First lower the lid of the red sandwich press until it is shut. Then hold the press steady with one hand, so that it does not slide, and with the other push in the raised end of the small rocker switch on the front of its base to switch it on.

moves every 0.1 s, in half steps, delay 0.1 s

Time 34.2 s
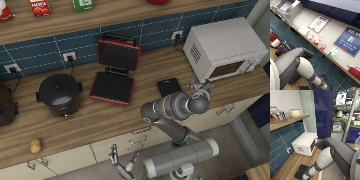C561 R584718378479570568596500529081t513490603i518589604m503590605r489590602l476588586e534755358 L504732306523499597595520478081t513510603i518411604m503411605r489410602l476412586e474793221

hold
R489506513501498498500t500503501i500497501m500496500r500496500l500497501
R473516531501494492500t500507501i500493501m500493500r500493500l500495503e490526526
R455526555500490485500t500510501i500490501m500490500r500490500l500493504e482548543
R443532574502486482500t500511500i500489500m500489500r500490500l500494503e478562548
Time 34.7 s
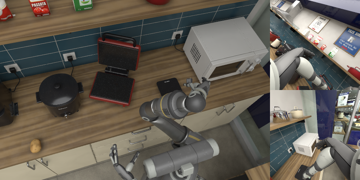C561 R580720382480570568595496532077t513494604i518584606m503585605r490585602l476585588e533758360 L504732306523499597595520478081t513510603i518411604m503411605r489410602l476412586e474793221

R437536581502484480500t500505501i500499500m500499500r500495500e477572545
R437538581502484480500t500516500i500493500m500496500r500495500l501496502e478574537
R436536582502486480500t500502500i500498500r500498500l501500500e480574529
R436538582502486480500t500504500m500498500r500498500l500498501e482572524
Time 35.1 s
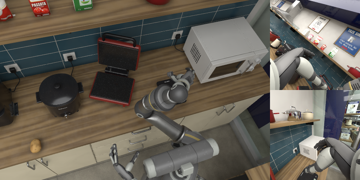C561 R567728399483572567589482542057t513507605i518576606m503578605r490576602l477579590e528772369 L504732306523499597595520478081t513510603i518411604m503411605r489410602l476412586e474793221

R434538582502484480500t501515498i500491500m500493500e485570520
R434538582502484480500t500497500i500500499m500498500
R436538582502484480500i500502500m500499500
R438538581502484480500i500505500
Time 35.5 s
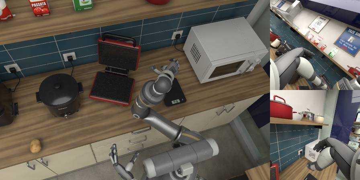C561 R553736417487574566580468552047t513512605i518571605m503573605r490575602l477577591e525787374 L504732306523499597595520478081t513510603i518411604m503411605r489410602l476412586e474793221

R437538581502484480500t500495499
R436538582502484480500
R436540582502484480500
R438540581502484480500
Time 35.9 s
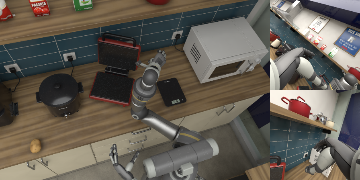C561 R540745434490575566567456560057t513504604i518575606m503574605r490575602l476577591e525799377 L504732306523499597595520478081t513510603i518411604m503411605r489410602l476412586e474793221

R438540581504484480500
R438540581504484480500e523536534
R438540583502484480500e541534555
R440540584502484480500e548526559
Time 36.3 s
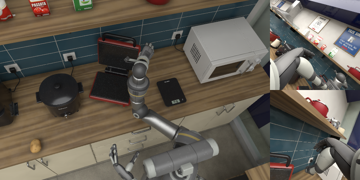C561 R526753452494575566552446566058t513504604i518575606m503574605r490575602l476577591e528807382 L504732306523499597595520478081t513510603i518411604m503411605r489410602l476412586e474793221

R440542582502486480500e537518543
R440544582502484480500
R438544581502484480500
R444544583502484480500
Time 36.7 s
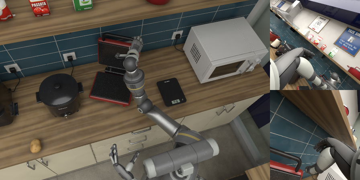C561 R514763470498575567536438570058t513504604i518575606m503574605r490575602l476577591e535811391 L504732306523499597595520478081t513510603i518411604m503411605r489410602l476412586e474793221

R450542578504484482500
R459540571503486484500
R468534555502490488500
R480528542501492490500
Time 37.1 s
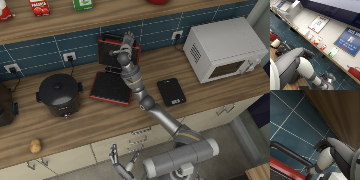C561 R504772486501574567520434572058t513504604i518575606m503574605r490575602l476577591e538809395 L504732306523499597595520478081t513510603i518411604m503411605r489410602l476412586e474793221

R490518526502494494500
hold
R499500502
hold
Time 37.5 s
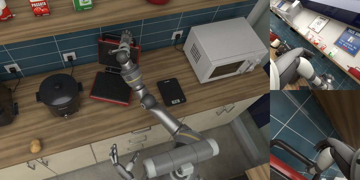C561 R502775490502573568515433572058t513504604i518575606m503574605r490575602l476577591e540807397 L504732306523499597595520478081t513510603i518411604m503411605r489410602l476412586e474793221

Rt500502500
R501510511t500505500i500497500m500496500r500496500l500496501
R502528526501500498500t500508500i500493500m500493500r500493500l500493501
R502540539t500511500i500490500m500490500r500490500l500490500
R503542543t500512500i500489500m500489500r500489500l500490500
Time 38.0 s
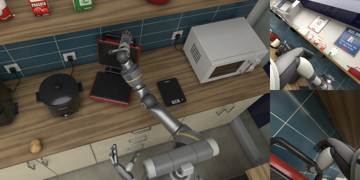C561 R502779494502573568515432572048t513510604i518570606m503570605r490571602l477571592e541808397 L504732306523499597595520478081t513510603i518411604m503411605r489410602l476412586e474793221

R501538536t500511500i500489500m500488500r500489500l500490500
R501532530t500510500i500489500m500488500r500489500l500490500
R501524523t500509500i500489500m500489500r500489500l500489500
R501516515t500509500i500494500m500494500
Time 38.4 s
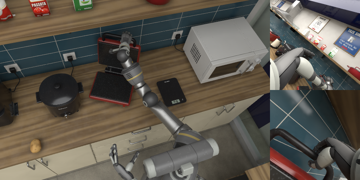C561 R502786501502573568515432572021t513522604i518557606m503555606r490557602l477559592e543807400 L504732306523499597595520478081t513510603i518411604m503411605r489410602l476412586e474793221

R499508508t500502500i500494500m500495500r500494500l500495500
Rt500503500i500496500r500496500l500496500
R500500500t500502499i500497499m500498499
Rt501510497i500494498m500497499
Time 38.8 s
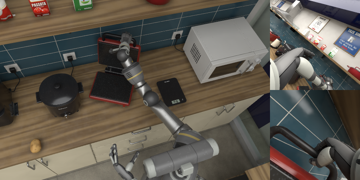C561 R502788503502573568515432572009t513528604i518549606m503549606r490549602l476551592e544805400 L504732306523499597595520478081t513510603i518411604m503411605r489410602l476412586e474793221

R499500496t502517494i499491497m500495498r500494500l501495500
R498496487t501516494i499492497r500495500
R494492473498500499500t501511496i500495498l501498499 L495504503499502502500
R491488457497500501500t501509497l501496499 L488510505498504506500
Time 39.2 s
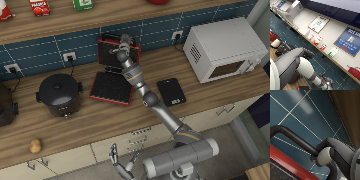C561 R502788501502573568515432572000t513534602i517545604m503545604r490544603l476549593e544807400 L504732306523499597595521477081t513510603i518411604m503411605r489410602l476412586e474793221

R488488439497500501500t501508497i500497499r500499500 L474518510494506511500
R484490424496500501500t501508497m500501500l500498499 L463528518492508518500
R482492410493500502500t500507498i500498500l500498499 L452538525490512524500
R481496402t500506499i500499500 L444546530487514527500
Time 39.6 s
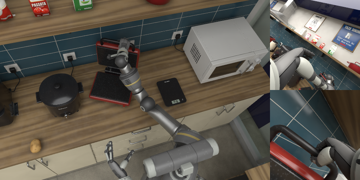C561 R499787488502575566515435574000t513533603i517544604m503544603r490543602l477548592e540816396 L498737310528506596591529471081t513510603i518411604m503411605r489410602l476412586e473799220

R480504397496502501500l500499500 L441550534486516529500
R480512397493502502500t501506498i500500499m500501501l500500501e488544471 L442550536486516531500
R480520397491500501500t501505498i500501500e501542484 L442550538486516531500
R481528402493500502500t501503499i500502501m500501501l501499500e506542487 L443552541485516533500
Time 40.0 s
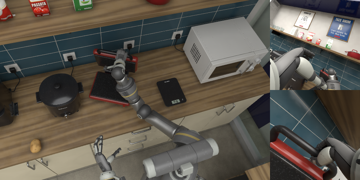C561 R495790467501578563516438577001t513532604i517545604m503546604r490543602l476549592e536826389 L486747317536523590579544457081t513510603i518411604m503411605r489410602l476412586e473810220

R480538405493502502500m500501500l501497499e508542488 L445552539485516533500
R481548408491502501500t500505499i500499500e504544480 L445552539486516531500
R482556412491500501500t500505498 L446554544486514531500
R482560417494500500500 L448554544485514533500
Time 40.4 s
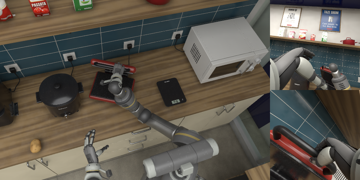C561 R491799446500581559516442580003t513530604i517546605m503547604r490543602l477548592e537836385 L474759326539540583562555444081t513510603i518411604m503411605r489410602l476412586e472815225

R485566422494500500500t500504499 L450554545485516533500
R486570426493502502500t501505499 L452552546486516531500
R488576433493502502500t501508498i500498499m500499500 L454554546486516531500
R488580438493500502500 L456552547487516534500
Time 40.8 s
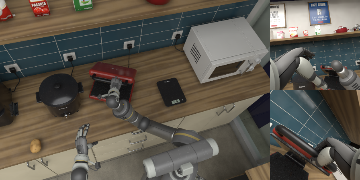C561 R487814430499583556517445582003t513530604i518545604m503547604r490543602l477548592e537847376 L463771335537558573541560431081t513510603i518411604m503411605r489410602l476412586e470819235

R489586444491500501500 L457554549487516534500
R491588451t500506498i499500500e522546463 L459554550485516533500
R492592458494502500500t500505498i500501500e527546467 L459554550486514531500
R494594465493502502500t501504499m500501500e527544467 L461554550486514531500
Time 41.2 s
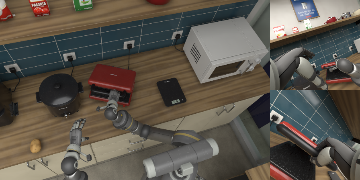C561 R485833419499585552517449584001t513532604i517544604m503546604r490543602l477548592e541858367 L454783345530573562517560422081t513510603i518411604m503411605r489410602l476412586e469819247

R494590473493500502500 L460556552485516533500
R497578482494500500500t500505499 L464556554485516533500
R499564489496500501500t501507498i500499500 L469550551488514530500
R500550494496500501500m500499500 L473544544490512526500
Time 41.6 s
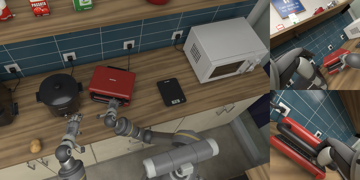C561 R484852413498588548517453586002t513531604i518545604m503547604r490543602l477547592e546867361 L446796356519584551495552415081t513510603i518411604m503411605r489410602l476412586e469816260

R499536496 L479536533491510520500
R501524498 L486526525493506515500
R501512498t500505498 L491516514495504509500
R501504498t500504499i500501500m500501500
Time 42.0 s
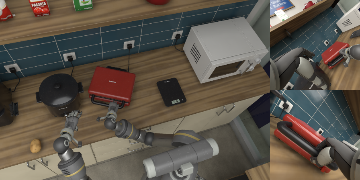C561 R484859413498588547517454587000t513532604i517544604m503546604r490543602l477547592e549870358 L441803363510589545482546413081t513510603i518411604m503411605r489410602l476412586e470813269

Rt500503499 L500500500
R500498500497502501500
R500498500t500504499
Rt500505499i500499500m500499500
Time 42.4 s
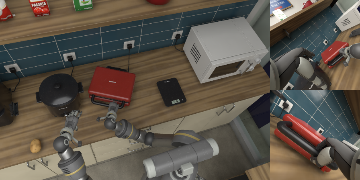C561 R484860413498589546518455587001t513532603i517545604m503547604r490543602l477547592e549870358 L441803363510589544481545413081t513510603i518411604m503411605r489410602l476412586e471813270

R500500500502500501500t500502499i500502500m500502500r500502500l500502500 Lt500497501i500503501m500504500r500504500l500503501
Rt500492501i500511502m500511502r499510501l499509501 Lt500493501i500507501m500507500r500507500l500505503
R500500500500500500500t500481501i500518502m500520501r500519501l499519501 Lt500490501i500510501m500510500r500510500l500507504
Rt500479501i500519501m500516500r500521500 Lt500489500i500511500m500511500r500511500l500506503
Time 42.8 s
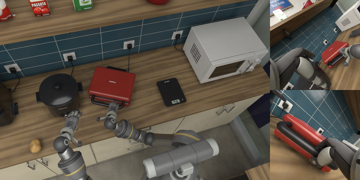C561 R484860413498588547518454587010t513529604i518551605m503553605r489549603l476552593e550870358 L441803363510589544482545413077t513506605i518416606m503416605r490415602l476415588e471813270

Ri500514500m500512499r501514499 Lt500489500i500510500m500511500r500511500l500506503
Rm500506500r500508499l501507498 Lt500489500i500510500m500511500r500511500l500507502
Rr500505499 Lt500494500i500503500m500502500r500506500l500508502
Lt501484499i500508500m500504500r500505500l500508501
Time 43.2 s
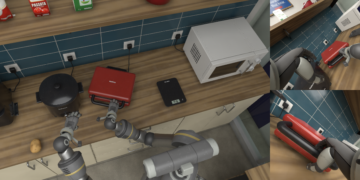C561 R484860413498588547518454587044t513511604i518568605m503568605r490567602l476568592e549870358 L441803363510589544482545413051t513492605i518429606m503429605r490429602l477424591e471813270

Lt500498500i500501500r500501500l500503500
Rl500501500 Lt500497500i500502500m500502500r500502500l500502500
Lt499505500m500502500
hold
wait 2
